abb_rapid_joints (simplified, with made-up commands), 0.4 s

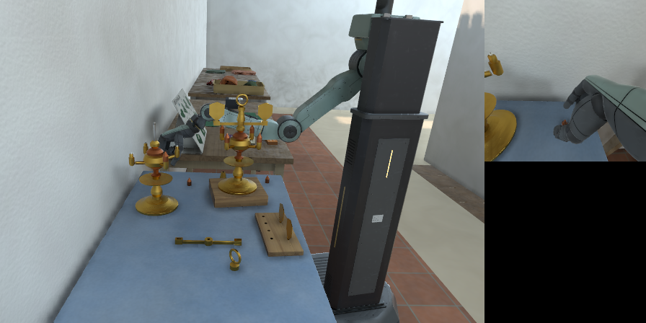R joints -82 41 65 9 -60 31, 126 804 97, -41 27 -87, 51 86 3, 28, tips 19 24 149, 20 89 150, 8 52 89, -14 49 79. Torso joints 569. Base. Camera -1229 831 602, 91 -23 -35, -23 -97 5
MoveAbsJ [-81.6,41.3,65.3,8.6,-60.0,30.7], v10, fine, tool0;
g_MoveTo 27.6;
Set_thumb [19.4,23.8,149.1];
Set_index [19.7,89.0,150.4];
Set_middle [8.0,52.0,89.5];
Set_ring [-13.8,48.6,79.5];
Set_torso [568.9];
Set_base [0.0,0.0,0.0];

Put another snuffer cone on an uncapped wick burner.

MoveAbsJ [-80.3,39.7,61.2,3.8,-53.3,37.6], v150, fine, tool0;
g_MoveTo 27.4;
Set_thumb [19.3,23.9,149.1];
Set_index [19.6,88.7,150.4];
Set_middle [7.9,52.1,89.7];
Set_ring [-13.8,48.5,78.8];
Set_base [0.1,0.0,0.0];
